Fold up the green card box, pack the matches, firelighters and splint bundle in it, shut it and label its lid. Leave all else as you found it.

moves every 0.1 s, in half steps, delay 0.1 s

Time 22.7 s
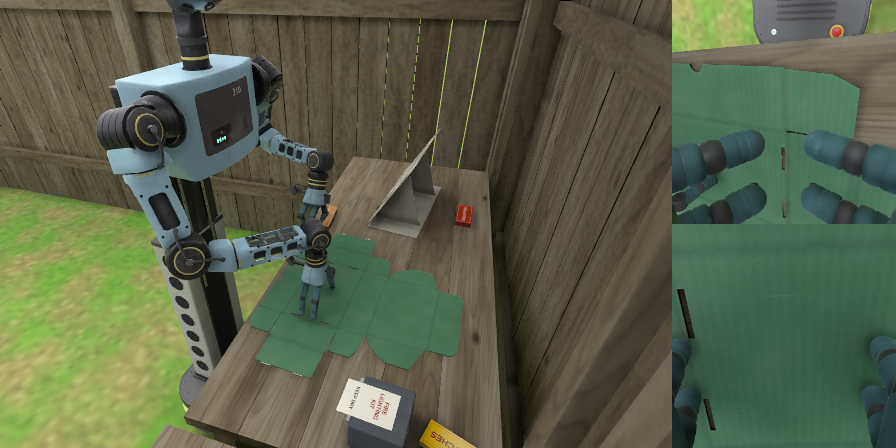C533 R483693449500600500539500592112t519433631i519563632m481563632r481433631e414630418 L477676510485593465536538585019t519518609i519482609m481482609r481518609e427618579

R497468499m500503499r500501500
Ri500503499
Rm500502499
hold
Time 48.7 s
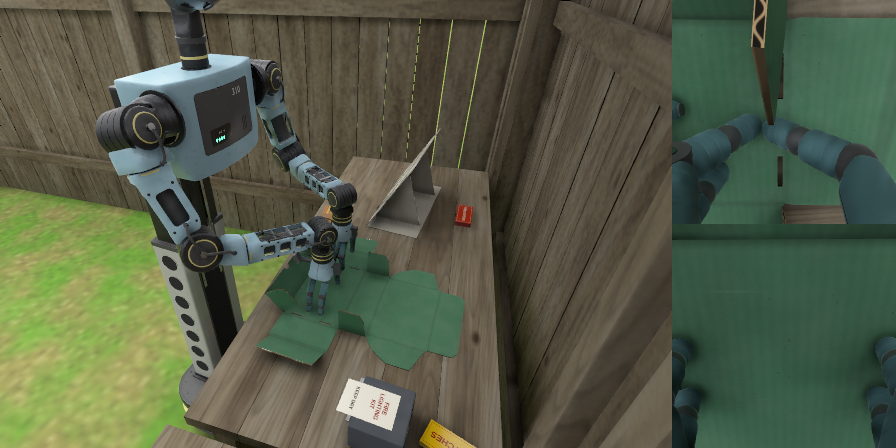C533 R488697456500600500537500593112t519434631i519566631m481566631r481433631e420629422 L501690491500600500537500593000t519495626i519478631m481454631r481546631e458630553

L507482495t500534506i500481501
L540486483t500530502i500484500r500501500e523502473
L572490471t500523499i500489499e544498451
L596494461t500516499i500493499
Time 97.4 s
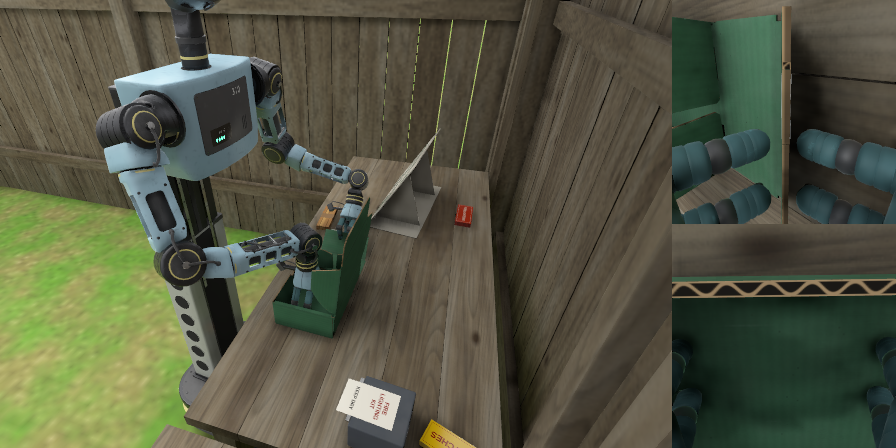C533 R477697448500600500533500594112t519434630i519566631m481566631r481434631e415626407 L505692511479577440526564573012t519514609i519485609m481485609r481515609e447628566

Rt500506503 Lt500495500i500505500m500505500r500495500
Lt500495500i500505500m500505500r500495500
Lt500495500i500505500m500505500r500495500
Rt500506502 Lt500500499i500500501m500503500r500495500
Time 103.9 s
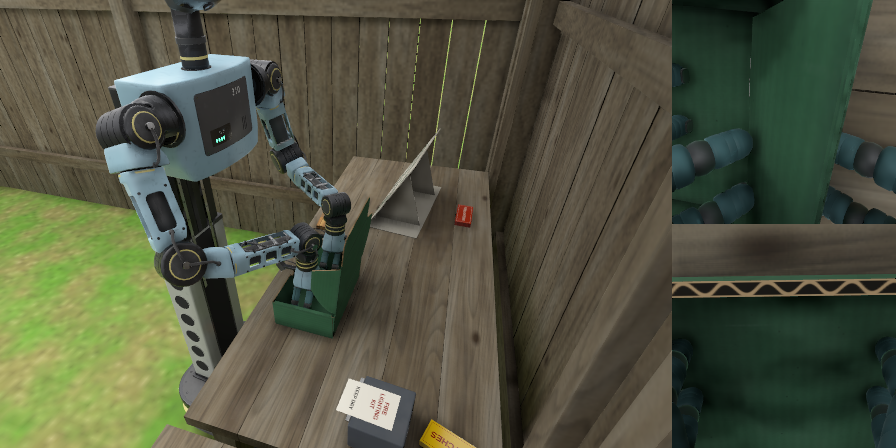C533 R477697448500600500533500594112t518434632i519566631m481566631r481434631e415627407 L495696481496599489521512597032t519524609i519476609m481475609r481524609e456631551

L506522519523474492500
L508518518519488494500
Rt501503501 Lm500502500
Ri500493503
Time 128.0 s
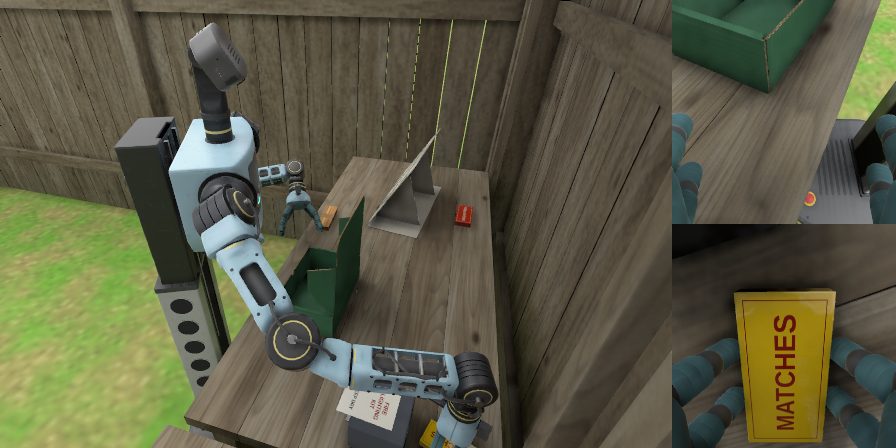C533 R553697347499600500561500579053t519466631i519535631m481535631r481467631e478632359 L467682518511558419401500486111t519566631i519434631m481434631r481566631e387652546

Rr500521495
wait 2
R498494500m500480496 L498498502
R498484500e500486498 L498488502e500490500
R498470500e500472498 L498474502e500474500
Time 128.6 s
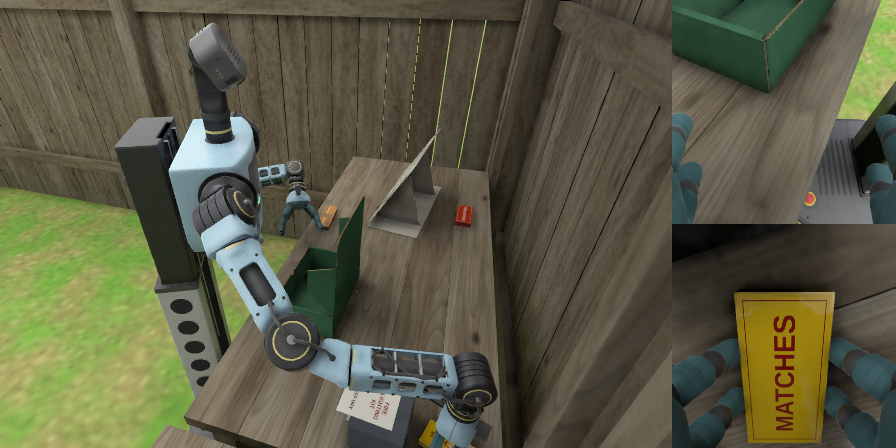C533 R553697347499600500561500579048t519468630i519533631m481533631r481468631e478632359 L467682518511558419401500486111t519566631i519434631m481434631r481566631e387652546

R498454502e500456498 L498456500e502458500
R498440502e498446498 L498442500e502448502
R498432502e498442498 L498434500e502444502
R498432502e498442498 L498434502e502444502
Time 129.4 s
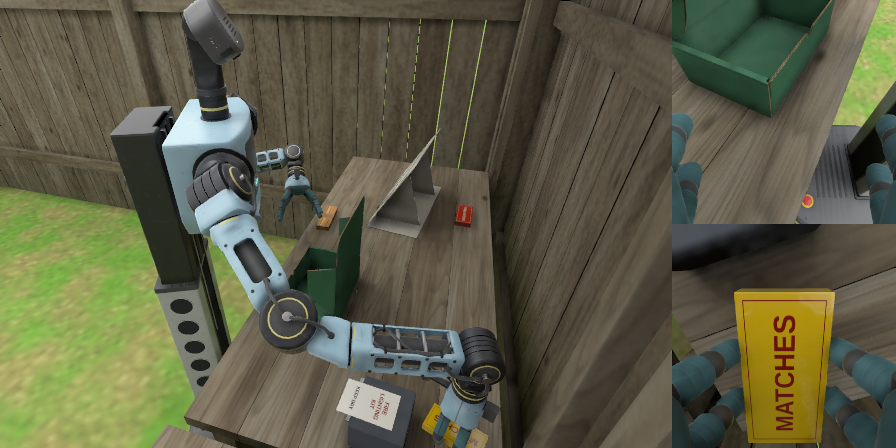C533 R552680347499600500561500579048t519468630i519533631m481533631r481468631e477617358 L467666518511558419401500486111t519566631i519434631m481434631r481566631e387638546

R498442502e500444500 L498444502e500444500
R498444502e500446502 L498446500e500444500
R498444502e500444502 L498446500e500444500
R498442502e500444500 L498444502e500444500
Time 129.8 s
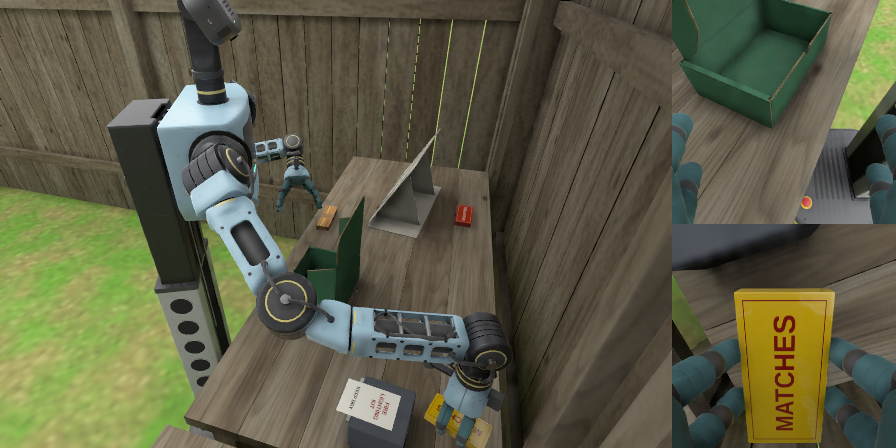C533 R552671347499600500561500579048t519468630i519533631m481533631r481468631e477608358 L468657518511558419401500486111t519566631i519434631m481434631r481566631e387629546

R498442502e500444500 L498444502e500444500
R498448502e502446502 L498450502e500444500
R498460502e501454504 L498462502e500450498
hold
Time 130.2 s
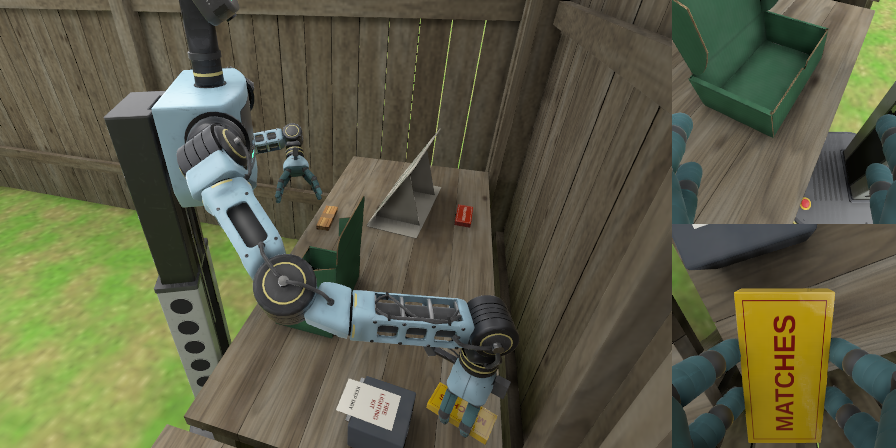C533 R552663347499600500561500579048t519468630i519533631m481533631r481468631e477599358 L468648518511558419401500486111t519566631i519434631m481434631r481566631e387620546

hold
hold
hold
R493496505502502500500 L498500500502500500500t500499500i500501500m500501500r500499500
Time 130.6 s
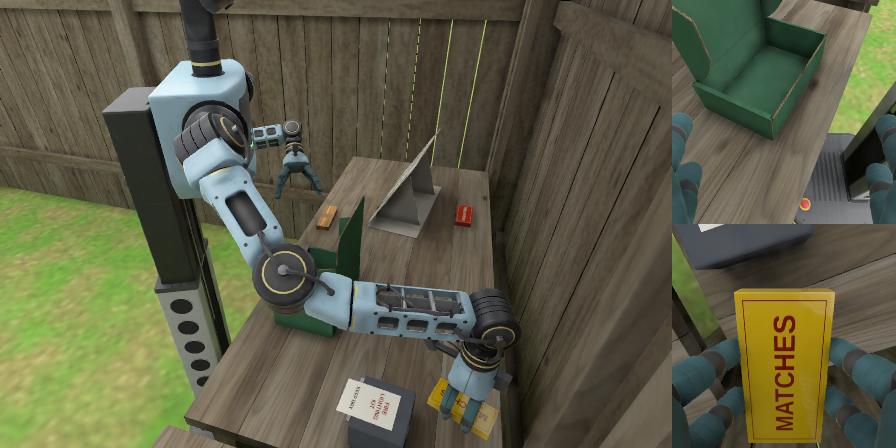C533 R552660347499600500561500579048t519468630i519533631m481533631r481468631e478595358 L468646518511558419401500486111t519566631i519434631m481434631r481566631e387616546

R462498525506512501500 L501510496514500502500t500489500i500511500m500511500r500489500
R424498550510524503500 L503522492528500504500t500493502i500511503m500511503r500489503
R395498568511532506500 L506532489538500505500t500497500i500503500m500503500r500497500
R380496578513538508500 L506536489544500506500t500497499i500503499m500502499r500498499
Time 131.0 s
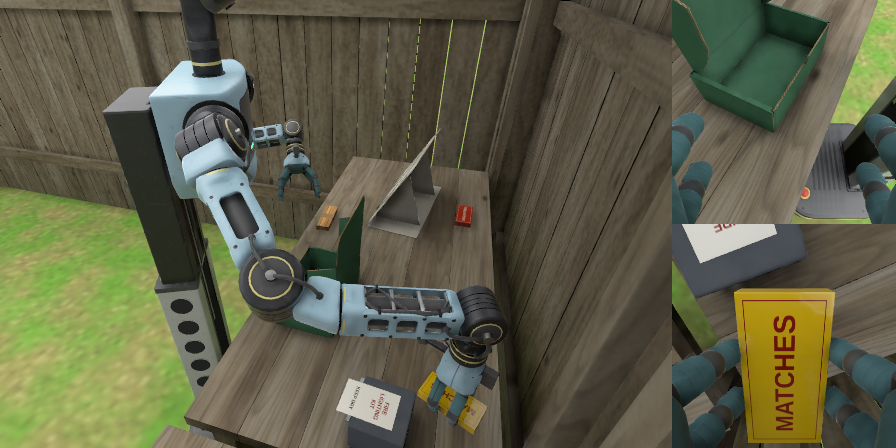C533 R546661351499600503567499575048t519468630i519533631m481533631r481468631e473596356 L468648517510565424401499486100t519559632i519442633m481443633r481558633e387616546

R375496583515540510500 L508536487546500504500t500498499i500500498m500500498r500500498
R375496587517540510500 L510536489548500505500t500497499i500502499
R374496589517540510500 L510536489546500504500t500498499i500502499m500502499r500497499
R374498589519538511500 L508536489546500504500t500489501i500516502m500516502r500484502
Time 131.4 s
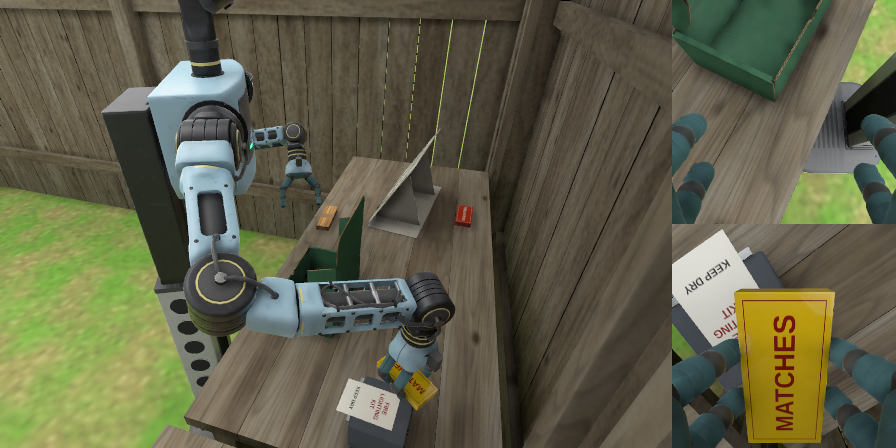C533 R530660362497600509580497561048t519468630i519533631m481533631r481468631e457591347 L469654516507580440401499487097t519557631i519443631m481443631r481557631e389616549

R374498589519538511500 L508538487546500504500t500499500i500501500m500502500r500498500
R375498587519540511500 L508538487546500504500m500499500
R373498585517540510500 L508538487546500504500i500494499
R373496581515542510500 L508538487546500506500
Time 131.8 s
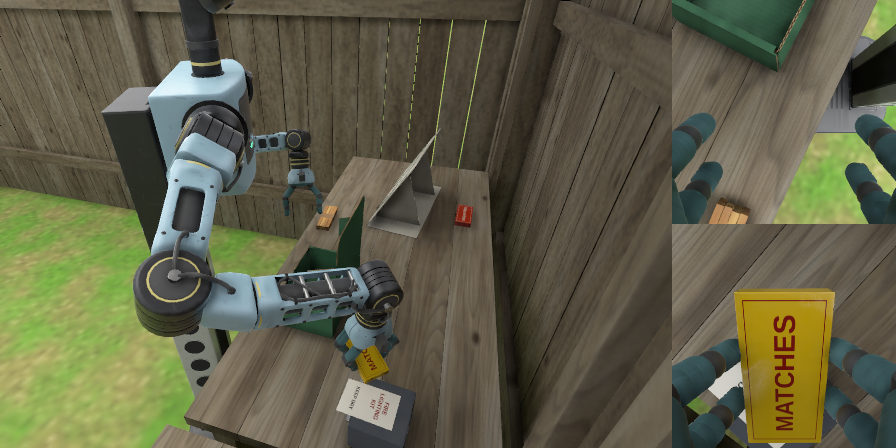C533 R508661378495598520592496540048t519468630i519533631m481533631r481468631e443587343 L471661514504594465401500487090t519554631i519447632m481447632r481553632e394618551

R373496581515542510500e368540546 L508538487546500506500
R382496576513540510500e365550566 L508536489544500504500
R415496557511528508500e399544560 L507526491532500502500
R451498533505516505500 L505514497520500501500
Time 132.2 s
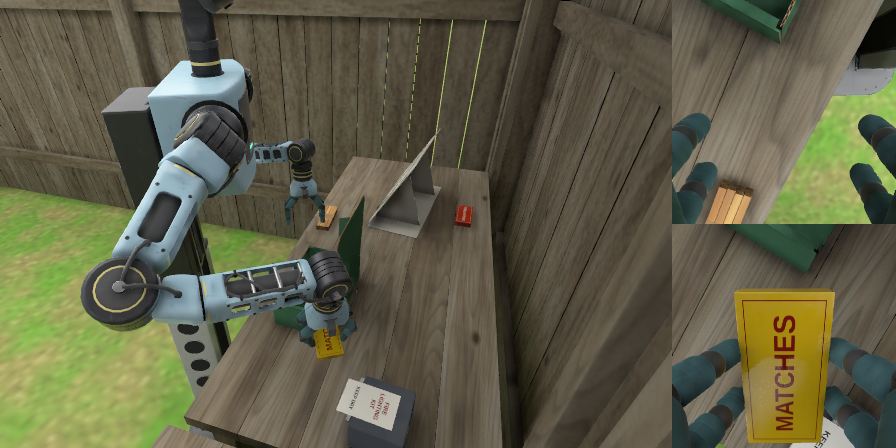C533 R489660391496596529598499518048t519468630i519533631m481533631r481468631e422593349 L472668512501599489401499487093t519555631i519445631m481445631r481555631e402622550

hold
hold
hold
R500498500 L498500500
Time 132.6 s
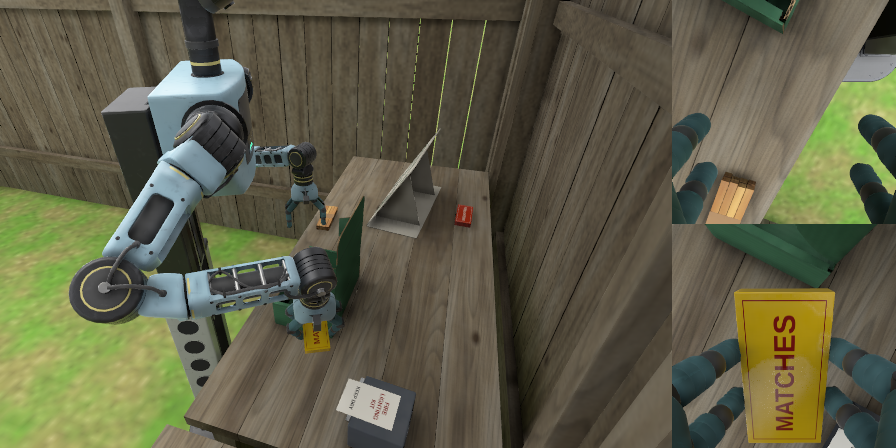C533 R485660393496595531599500514048t519468630i519533631m481533631r481468631e415597354 L473669512501600495401500487093t519555631i519445631m481445631r481555631e405624549

hold
B499502496
B498506490
B498510482
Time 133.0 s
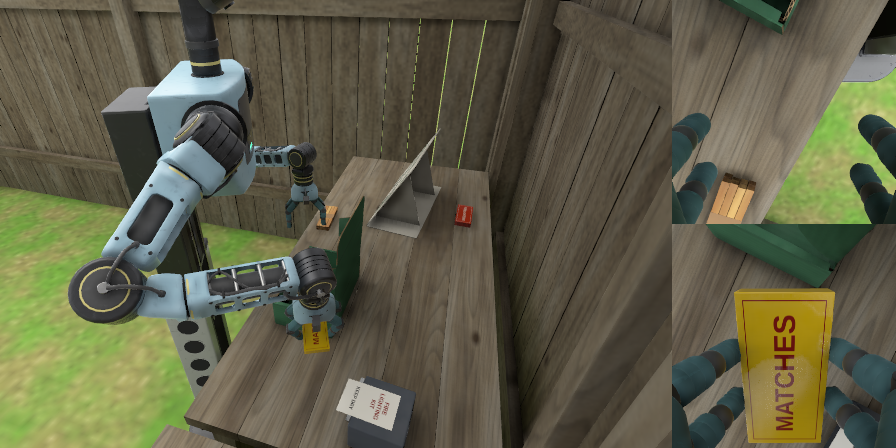C533 R484660393496595531599500513048t519468630i519533631m481533631r481468631e414597355 L473669512501600495401500488093t519555631i519445631m481445631r481555631e405624549

B497514475
B495518468
B494522462
B494526455
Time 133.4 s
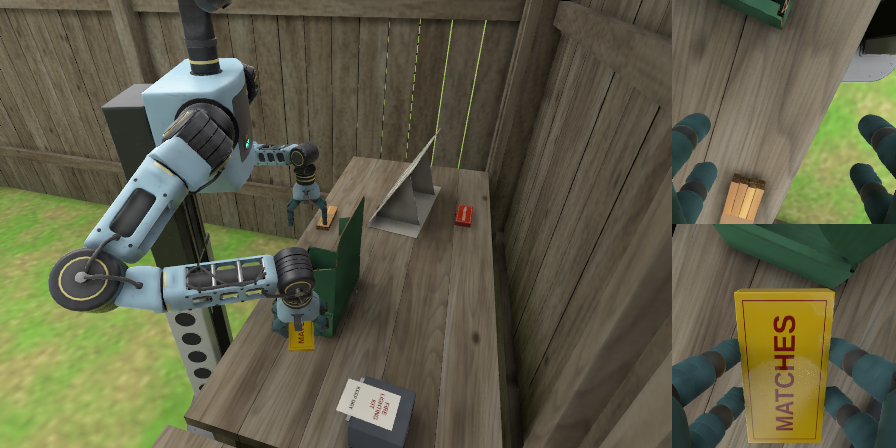C533 R476660394499595531600500505048t519468630i519533631m481533631r481468631e404597361 L474669513500600495400500496093t519555631i519445631m481445631r481555631e409624556

B494529449
B493532443
B492535438
B491538434
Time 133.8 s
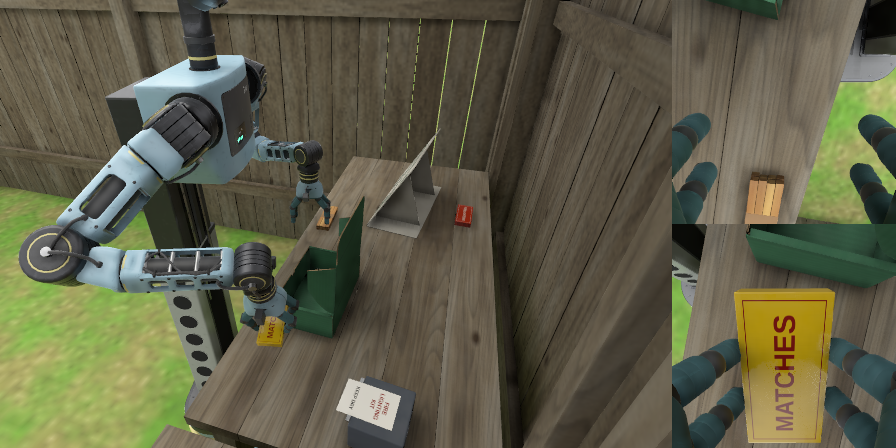C533 R459660398504595531599500489048t519468630i519533631m481533631r481468631e385597376 L477669516500600495401500512093t519555631i519445631m481445631r481555631e419624568

B491540430
B491542426
B491544422
B491546420
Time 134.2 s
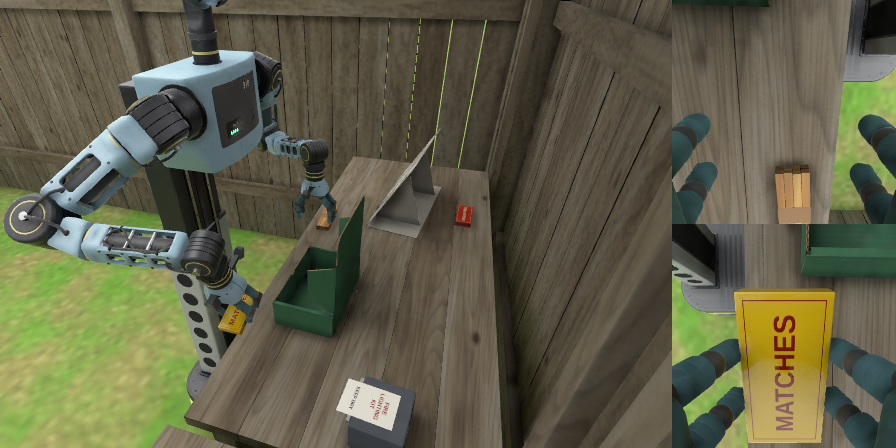C533 R441660407510595530595500470048t519468630i519533631m481533631r481468631e361597401 L480669519499600495405500530093t519555631i519445631m481445631r481555631e435624582

B491547418
B491547417
B490548416
B490548417
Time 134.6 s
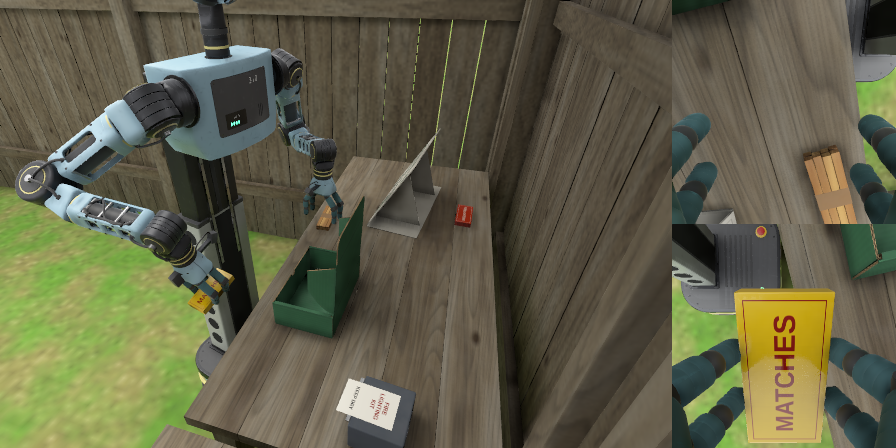C533 R418660425517595526583500445048t519468630i519533631m481533631r481468631e342597437 L487669522497600496417500556093t519555631i519445631m481445631r481555631e458624593

B491547417
B491546419
B491545421
R503500500 B491544424
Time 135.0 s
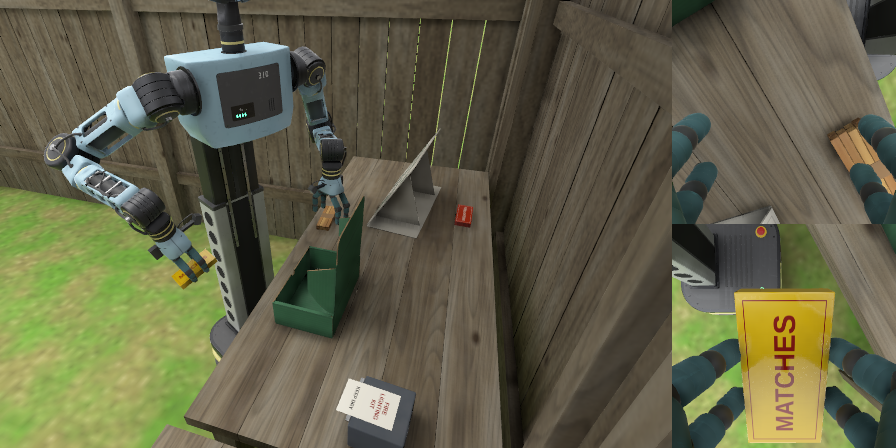C533 R402660446523595521567500426048t519468630i519533631m481533631r481468631e331597477 L493669522496600497433500575093t519555631i519445631m481445631r481555631e483624599

B491542426
B491539430
B492537435
B493534440
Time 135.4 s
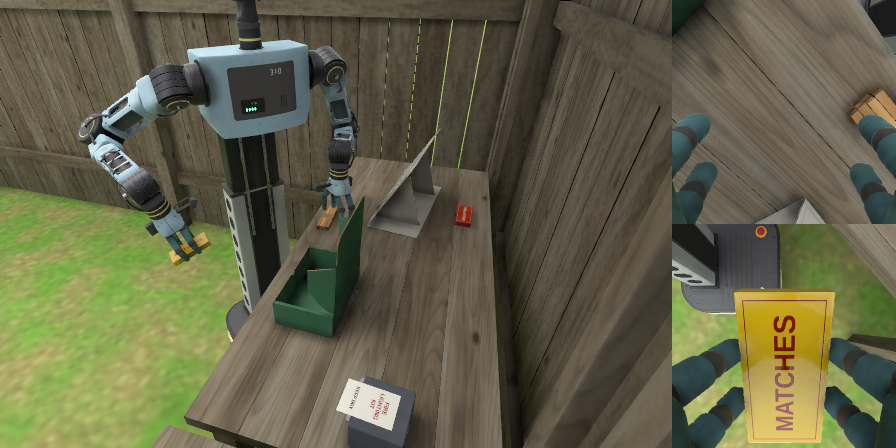C533 R393660467527595515549500413048t519468630i519533631m481533631r481468631e331597514 L499669522496600497451500587093t519555631i519445631m481445631r481555631e506624599

B493531445
B493528451
B494524457
L500500500 B495520464
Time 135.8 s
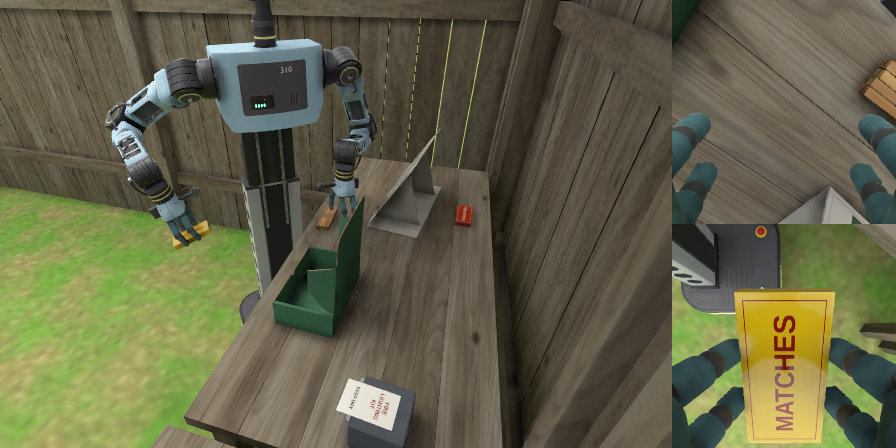C533 R390660483529595510534500406048t519468630i519533631m481533631r481468631e336597541 L503669520495600498466500594093t519555631i519445631m481445631r481555631e523624595

B496517471
B497513477
B498509484
B499504492
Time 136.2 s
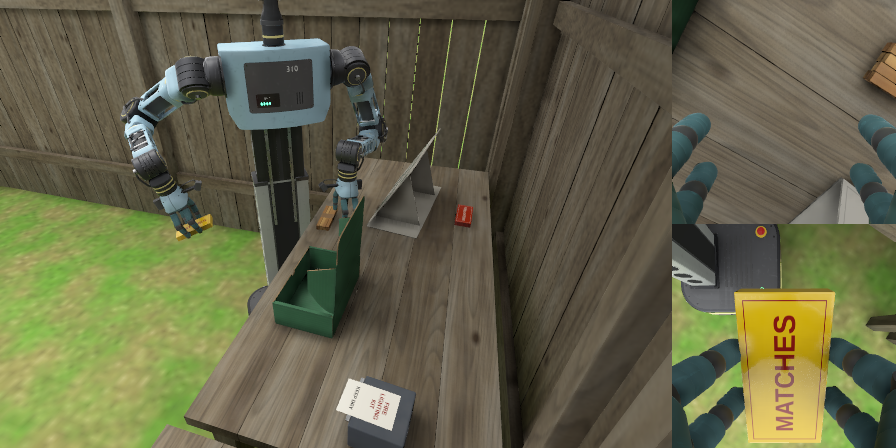C533 R389660492530595508526500404048t519468630i519533631m481533631r481468631e341597555 L505669519495600498474500597093t519555631i519445631m481445631r481555631e532624591

hold
hold
hold
hold
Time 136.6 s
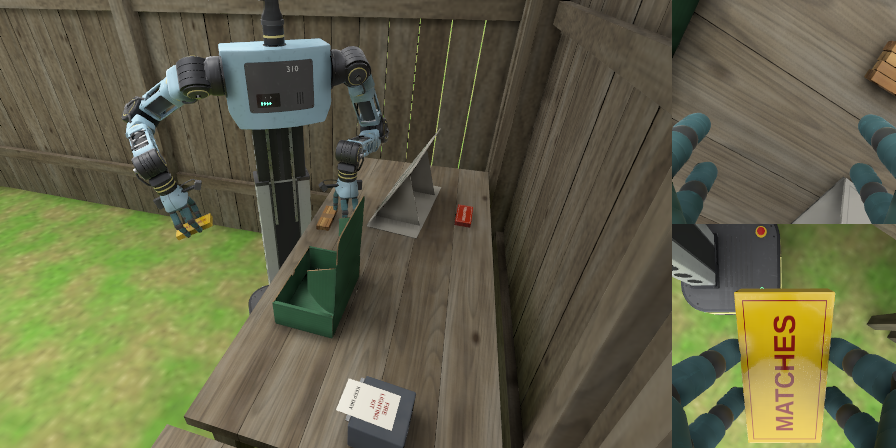C533 R388660493530595508526500403048t519468630i519533631m481533631r481468631e341597557 L505669519495600499475500597093t519555631i519445631m481445631r481555631e534624591

hold
Le507498498
Le546488483
L500500500e586474463
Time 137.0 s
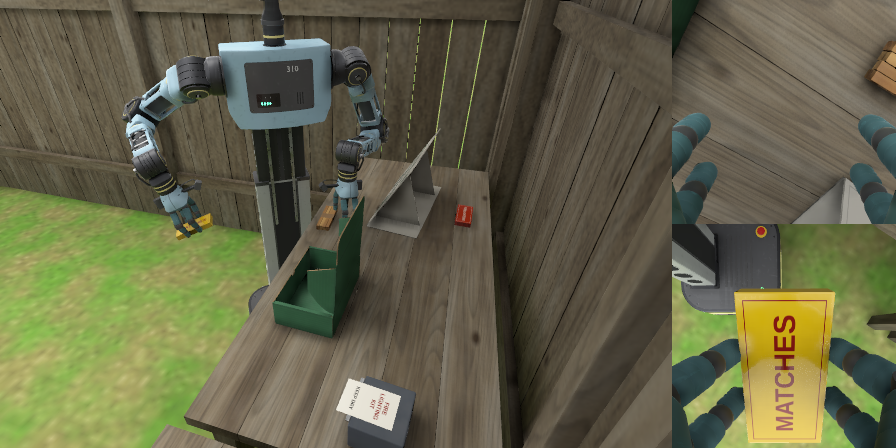C533 R389660493530595508526500403048t519468630i519533631m481533631r481468631e341597557 L505669519495600499475500597093t519555631i519445631m481445631r481555631e534624591

Le614458446
Le619446433
Le613438427
Le601434424
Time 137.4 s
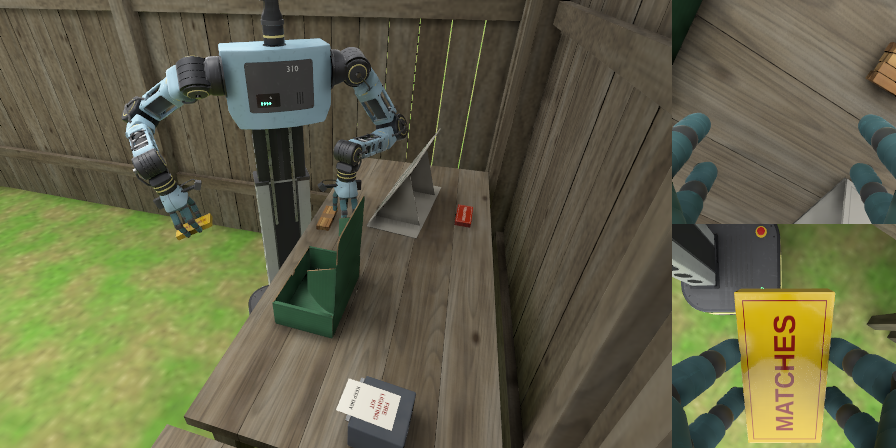C533 R389660493530595508526500403048t519468630i519533631m481533631r481468631e341597557 L504669519496600498475501597093t519555631i519445631m481445631r481555631e548619584

Le587432424
Le574430425
Le563430428
Le552432429
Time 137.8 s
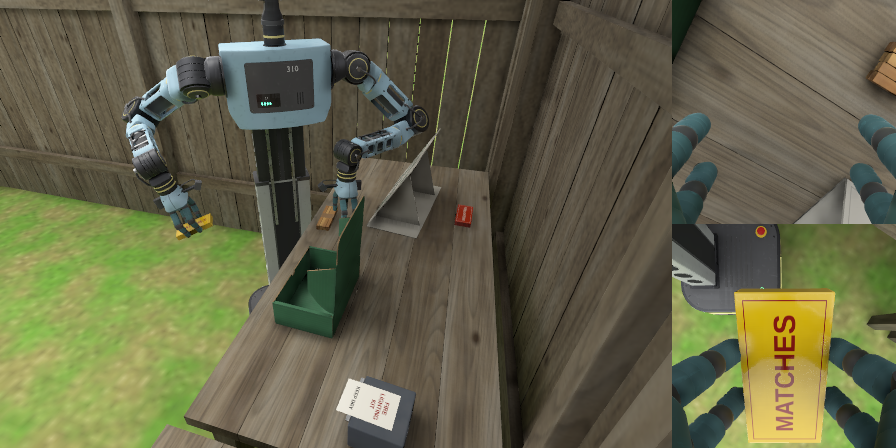C533 R389660493530595508526500403048t519468630i519533631m481533631r481468631e341597557 L504669519496600498475501597093t519555631i519445631m481445631r481555631e563609571

Le543434431
Le535436433
Le528436435
Le521440437
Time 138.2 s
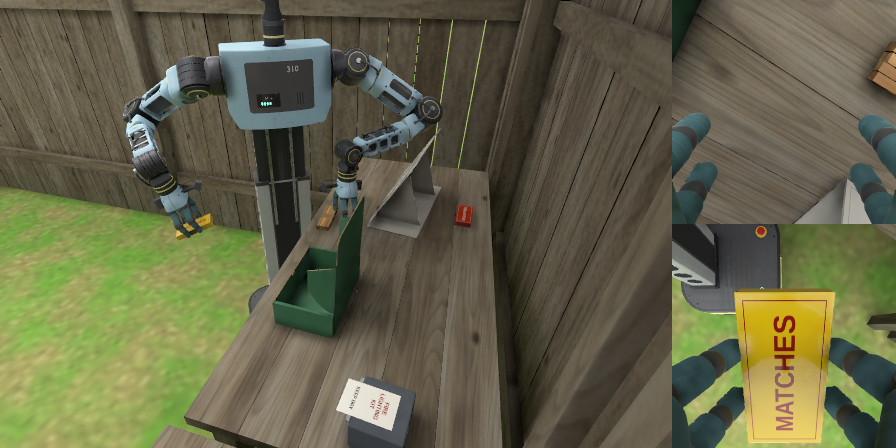C533 R389660493530595508526500403048t519468630i519533631m481533631r481468631e341597557 L504669519496600498475501597093t519555631i519445631m481445631r481555631e570599560

hold
L503500503
hold
hold
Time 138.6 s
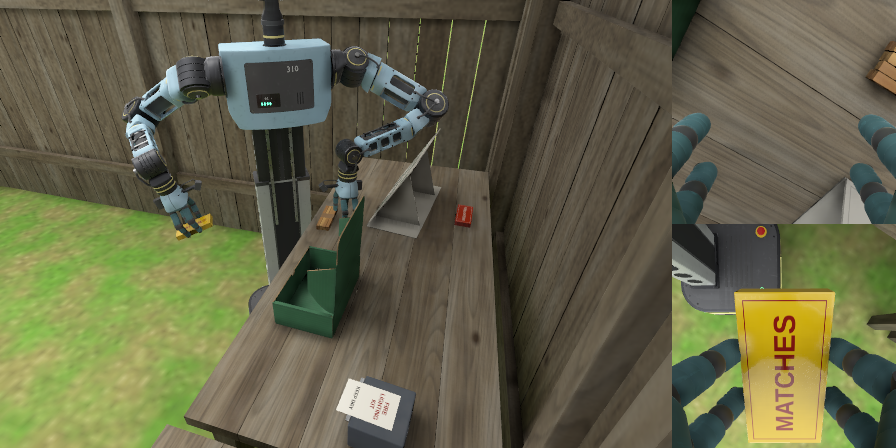C533 R389660492530595508526500403048t519468630i519533631m481533631r481468631e341597557 L505669519495600498475500597093t519555631i519445631m481445631r481555631e573592553

hold
hold
L545500487500486500500
L588502474501472498500
L624502463501460498500
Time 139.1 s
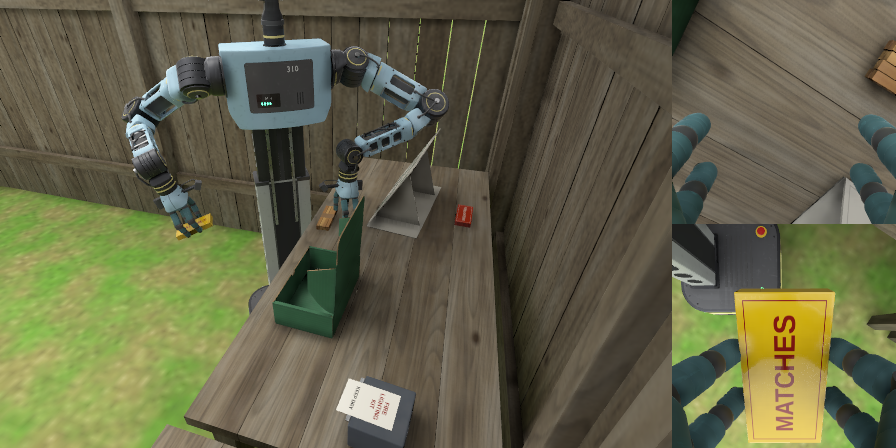C533 R389660493530595508526500403048t519468630i519533631m481533631r481468631e341597557 L506669519495600499474500596093t519555631i519445631m481445631r481555631e573591553

L639502461501456498500
L643502460501454498500
L643502460501454498500
L643502460501454498500
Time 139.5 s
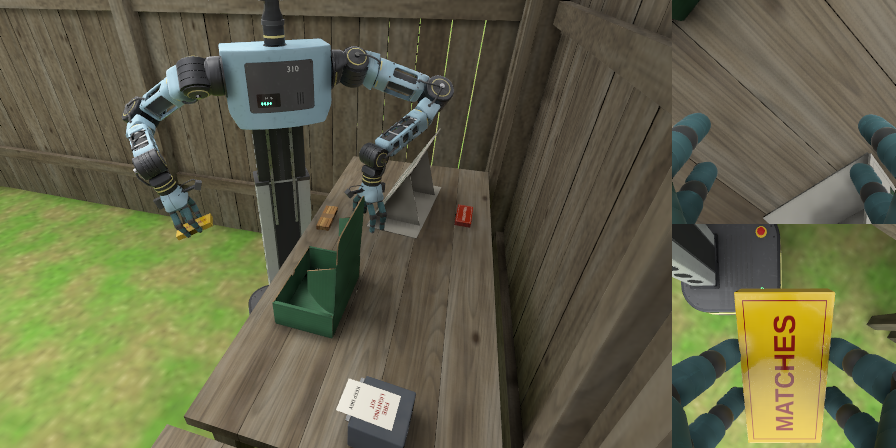C533 R389660493530595508526500403048t519468630i519533631m481533631r481468631e341597557 L523670513496600499455500590093t519555631i519445631m481445631r481555631e577583562

L643502460501454496500e507470519
L644504466501456496500e507472514
L644506472501458496500
L645506483501462498500
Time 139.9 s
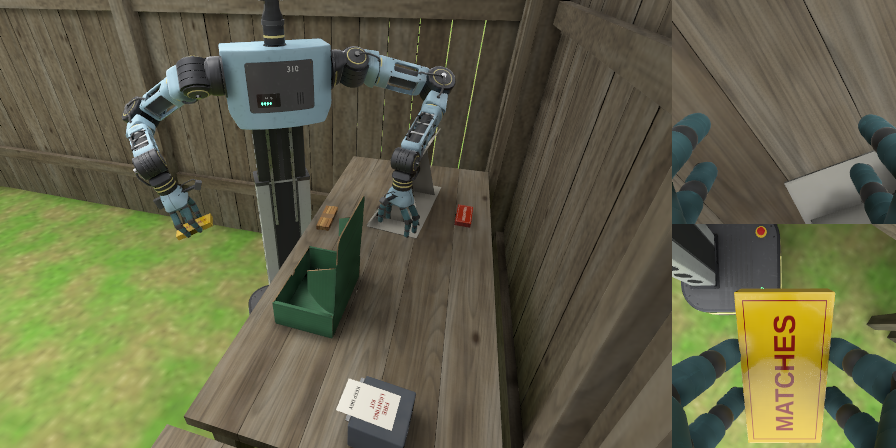C533 R389660493530595508526500403048t519468630i519533631m481533631r481468631e341597557 L549670506498600499432499573093t519555631i519445631m481445631r481555631e579577566

L647508494501464498500
L646508504501468498500
L645510514501470496500
L638510525501474496500
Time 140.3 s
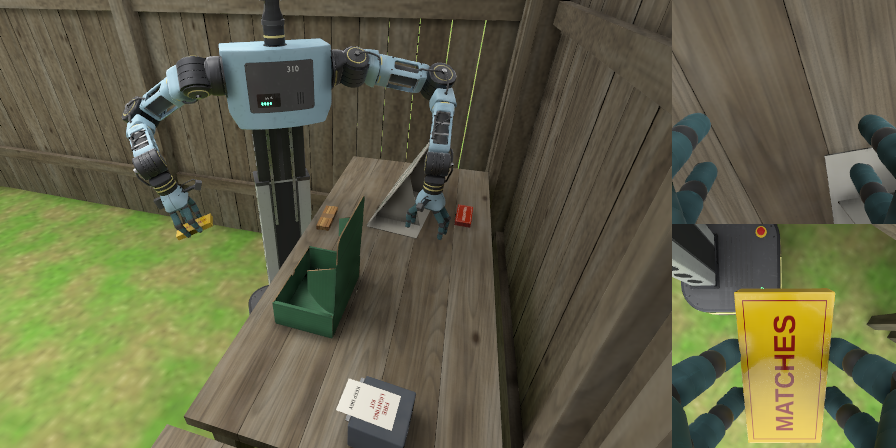C533 R389660493530595508526500403048t519468630i519533631m481533631r481468631e341597557 L572672504498600500419499558093t519555631i519445631m481445631r481555631e579575568

L631512537501476496500
L618510554499480498500
L607512572499484498500
L592510591499488498500
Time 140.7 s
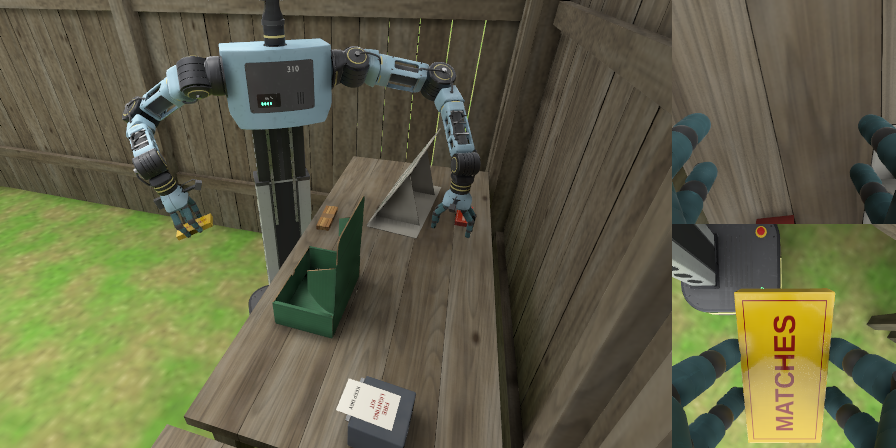C533 R389660493530595508526500403048t519468630i519533631m481533631r481468631e341597557 L594674508499600500411499546093t519555631i519445631m481445631r481555631e579575569

L581510609501492498500
L569510622
L560510632
L554510637
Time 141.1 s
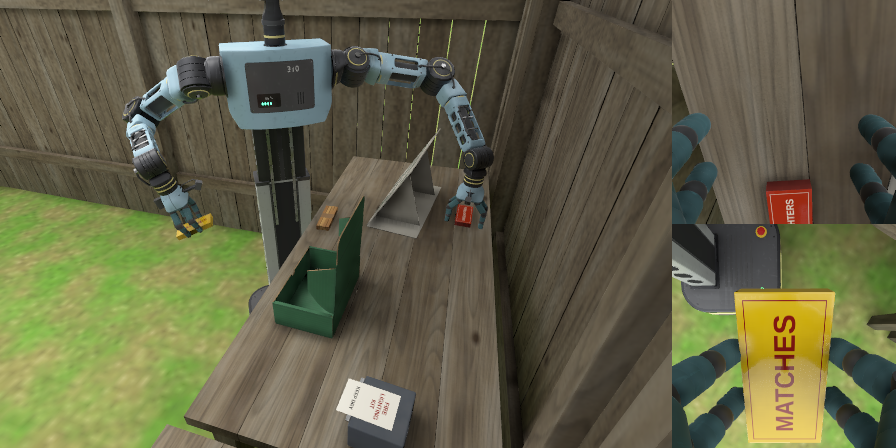C533 R389660493530595508526500403048t519468630i519533631m481533631r481468631e341597557 L606676521499600500409499542093t519555631i519445631m481445631r481555631e579572575

L552508640
L552508640
L549508633
L538504599
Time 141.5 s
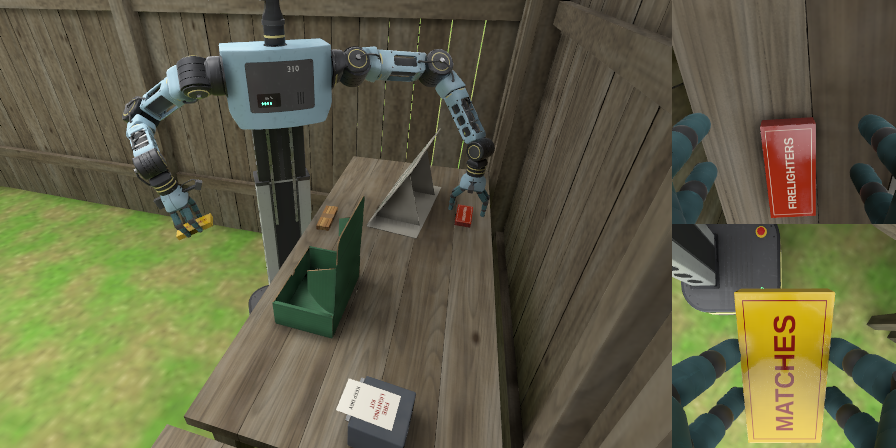C533 R389660493530595508526500403048t519468630i519533631m481533631r481468631e341597557 L616678546499600500409499541093t519555631i519445631m481445631r481555631e579567582

L522502558501500498500
hold
hold
hold
